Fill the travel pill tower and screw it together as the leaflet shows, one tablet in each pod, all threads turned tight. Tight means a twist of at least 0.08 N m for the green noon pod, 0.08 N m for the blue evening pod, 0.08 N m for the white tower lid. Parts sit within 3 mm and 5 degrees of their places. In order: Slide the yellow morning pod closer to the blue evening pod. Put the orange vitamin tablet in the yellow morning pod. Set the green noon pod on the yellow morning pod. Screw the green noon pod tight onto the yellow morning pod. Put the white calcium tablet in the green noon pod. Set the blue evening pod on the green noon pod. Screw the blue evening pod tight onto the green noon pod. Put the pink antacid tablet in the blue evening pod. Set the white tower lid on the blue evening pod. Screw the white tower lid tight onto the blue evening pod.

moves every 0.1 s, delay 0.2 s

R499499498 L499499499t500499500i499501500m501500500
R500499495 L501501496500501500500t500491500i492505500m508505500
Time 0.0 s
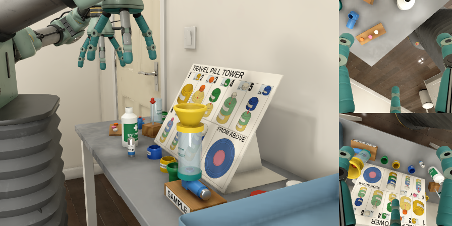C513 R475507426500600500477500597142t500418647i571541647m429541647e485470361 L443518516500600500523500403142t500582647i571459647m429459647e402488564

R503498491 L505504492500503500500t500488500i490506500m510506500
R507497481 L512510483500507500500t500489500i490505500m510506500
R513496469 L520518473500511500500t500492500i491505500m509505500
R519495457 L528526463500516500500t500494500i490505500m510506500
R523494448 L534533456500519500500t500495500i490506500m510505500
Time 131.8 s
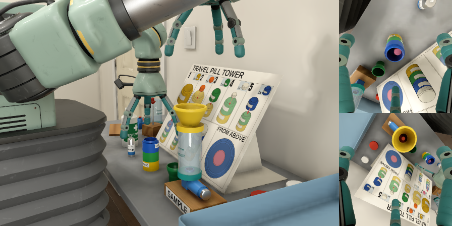C513 R520504414500600500441500581142t500418647i571541647m429541647e533469350 L487556453500600500484500599142t500583646i570459647m429459647e447476507

L505502471
L507502463
L508503458
L506503462
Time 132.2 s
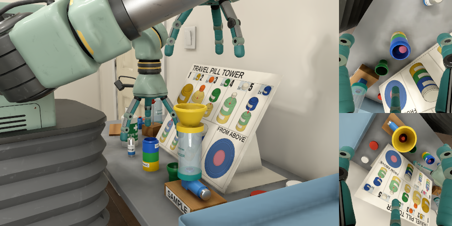C513 R520503414500600500441500581142t500418647i571541647m429541647e533469350 L488557446500600500484500599142t500582647i570459647m429459647e453477501

L504502471
L502505482
L500512492
L499515497
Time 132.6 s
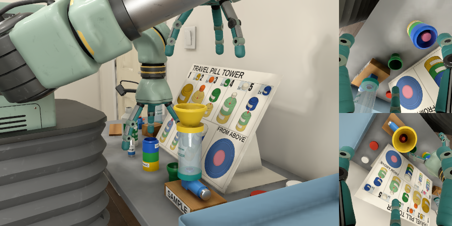C513 R520504414500600500441500581142t500418647i571541647m429541647e533469350 L491558434500600500484500599142t500582647i570459647m429459647e459479493

L499513500
L499509500
L499507500
L498505500
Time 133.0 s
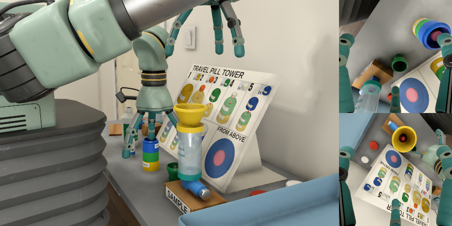C513 R520504414500600500441500581142t500418647i571541647m429541647e533469350 L491563433500600500484500599142t500582647i570459647m429459647e461482493

hold
hold
L497499498
L496499497
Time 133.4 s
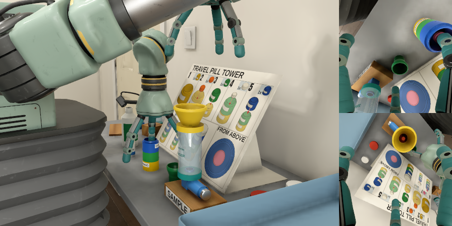C513 R520504414500600500441500581142t500418647i571541647m429541647e533469350 L491564433500600500484500599142t500582647i570459647m429459647e461483493

L496499495t500499500
L496499496
hold
L498495499
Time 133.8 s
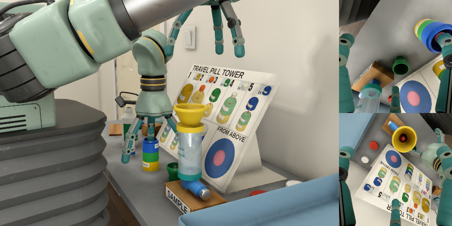C513 R520504414500600500441500581142t500418647i571541647m429541647e533469350 L490564432500600500484500599142t500582646i570459647m429459647e461483492

L498489500
L498480500
L498473500e494481499
L499475500
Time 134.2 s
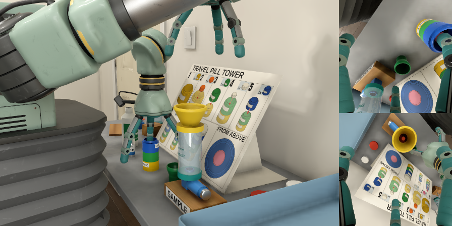C513 R520504414500600500441500581142t500418647i571541647m429541647e533469350 L490562432500600500484500599142t500582646i570459647m429459647e461481492

L499483500
hold
hold
hold
